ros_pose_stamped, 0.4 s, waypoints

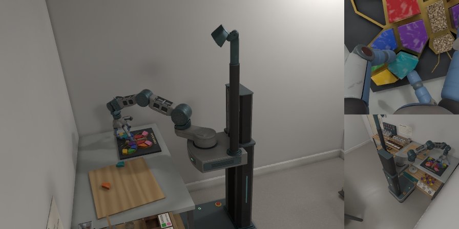R 546 -449 46, -15 -8 -99, 89 42 -17, 36, tips 0 -27 157, 115 0 145, 0 28 157, -115 0 145. Base. Camera 544 1517 1042, -17 -90 -41, -97 22 -8
pose: {position: {x: 0.5462, y: -0.4488, z: 0.0458}, orientation: {x: -0.535, y: -0.841, z: 0.073, w: 0.045}}
gripper: {position: 0.0360}
thumb: {thumb_x: 0.0000, thumb_y: -0.0272, thumb_z: 0.1573}
index: {index_x: 0.1150, index_y: 0.0000, index_z: 0.1453}
middle: {middle_x: 0.0000, middle_y: 0.0278, middle_z: 0.1571}
ring: {ring_x: -0.1151, ring_y: 0.0000, ring_z: 0.1451}
base: {forward: 0.0000, left: 0.0000, turn_left: 0.000}

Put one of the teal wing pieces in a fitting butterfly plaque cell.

pose: {position: {x: 0.5462, y: -0.4488, z: 0.0415}, orientation: {x: -0.534, y: -0.841, z: 0.073, w: 0.045}}
gripper: {position: 0.0210}
thumb: {thumb_x: 0.0000, thumb_y: -0.0253, thumb_z: 0.1565}
index: {index_x: 0.1146, index_y: 0.0000, index_z: 0.1455}
middle: {middle_x: 0.0000, middle_y: 0.0245, middle_z: 0.1558}
ring: {ring_x: -0.1147, ring_y: 0.0000, ring_z: 0.1454}
